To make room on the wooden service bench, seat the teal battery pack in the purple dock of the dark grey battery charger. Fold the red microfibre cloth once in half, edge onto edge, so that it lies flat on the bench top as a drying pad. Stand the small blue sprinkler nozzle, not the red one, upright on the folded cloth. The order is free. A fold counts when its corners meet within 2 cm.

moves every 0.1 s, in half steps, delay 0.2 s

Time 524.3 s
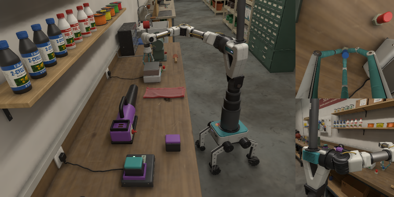C532 R482709729500600500492500400021t500484699i515508700m484508700e573633749

Rt500527488i466481482m534481483
Rt500521491i471484486m529484487
R502494499t500520492i471483486m529483486
R502482499t500521492i469481484m532482484
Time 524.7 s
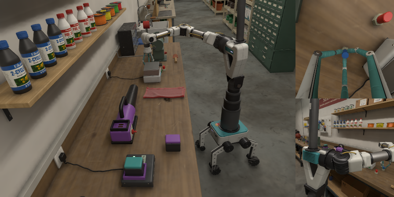C532 R482709729500600500492500400017t500488698i513508699m485508699e573633749

R502464499t500522491i468481483m533481483
R502440499
R503422497i467481483
R505422497t500525490i464479481m536480482
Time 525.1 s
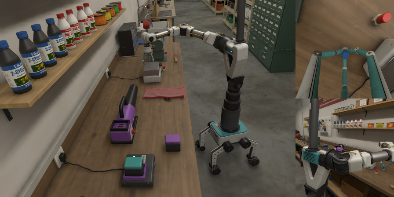C532 R482706729500600500492500400017t500488698i513508699m485508699e573631749

R503434497t500529487i460477477m541477477
R502456499t500532485i456474473m545475474
Rt500534484i454473471m547474472e494490490
hold
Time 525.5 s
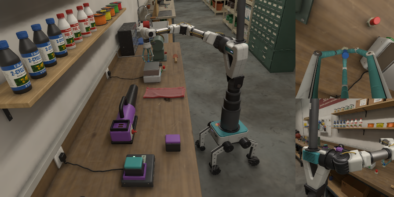C532 R482695729500600500492500400016t500488697i513508699m486508699e573628748

Ri453473470m547473471
hold
hold
R506480491
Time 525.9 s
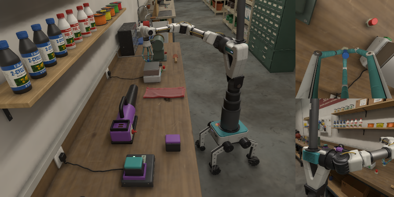C532 R482694729500600500492500400016t500488697i513508699m486508699e573627748

R508462484
R510430470
R514404456
R519390437e494458474
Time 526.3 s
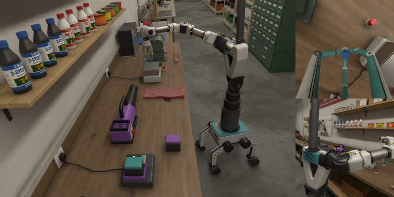C532 R482691728500600500492500400016t500488697i513508699m486508699e573626747

R526392418e494452469
R532412395m548474471e494456469
R536438377e493466471
R537464365e487476470
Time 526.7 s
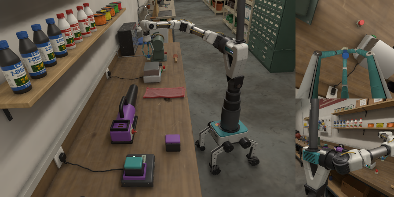C532 R485675718500600500492500400016t500488697i513508699m486508699e572618743

R539482359e486478467
R539490357
R542494356
R542496356
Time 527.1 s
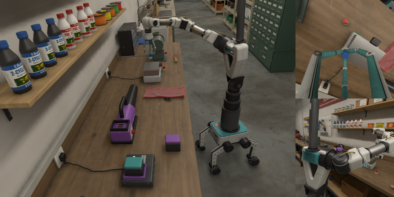C532 R490669698500600501492501400016t500488697i513508699m486509699e570614738

R542498356e476482450
R540498355e475480444
R540498355e475478438
R539496357e473480431
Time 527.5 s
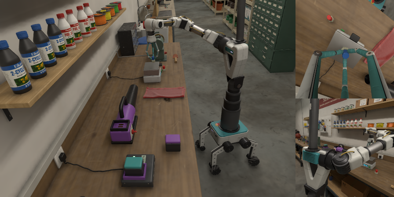C532 R497669673500600501492501400016t500488697i513508699m486509699e567611730

R540496355e474482427
R541496358e475482423
R542498356e476484419
R542498356t500532485i452473469m548474470e477486413
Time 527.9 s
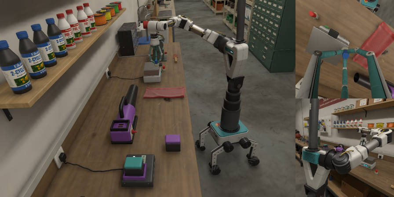C532 R502669653500600501492501400016t500488697i513508699m486509699e562607719

R539500357e478490410
R538508361e482492411
R536520369t500533485i451473469m549474470
R533540391
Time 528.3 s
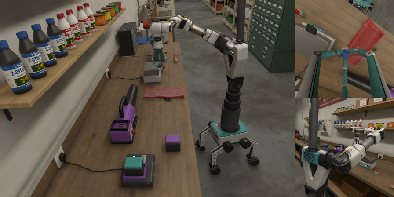C532 R508669631500600501492501400016t500488697i513508699m486509698e559604704

R525558411i451473468m550473469
R519576437
R514588454e483532477
R511594468i451473469m549474470
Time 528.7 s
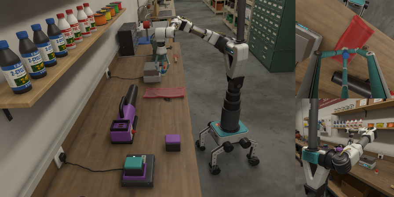C532 R512676614500600501492501400016t500488697i513508699m486509699e556607693

R509596473
R509594480
R506588483
R507574489
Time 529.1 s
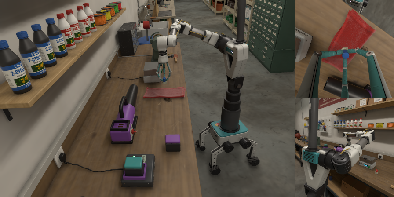C532 R513693608500600500492501400016t500489697i513508699m486509699e553612690

R504560493t500532486i451474469e490530499
R503544497e494520500
R503534497e496516501
R502520499499500502500e496512501
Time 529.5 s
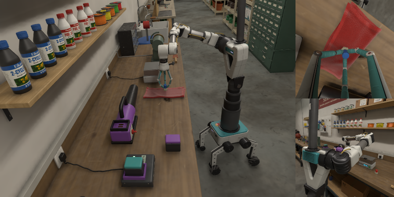C532 R514703607500600500492500400016t500489697i513509699m486509699e551617690

R502510499e496508499
Rt500531486i452474469m549475470e498506501
hold
hold
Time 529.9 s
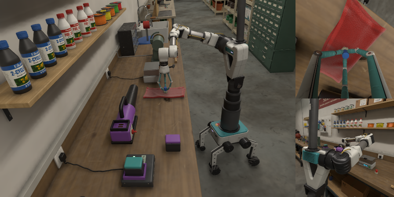C532 R514707607500600500492500400016t500488697i513509699m486509699e551618690

hold
Rt500532486i451473468m550474469
Rt500517494i473485488m527486488
Rt500500499i500500501m500500501
Rt500499500i501500500m499500500
Rt500499500i501501500m499501500
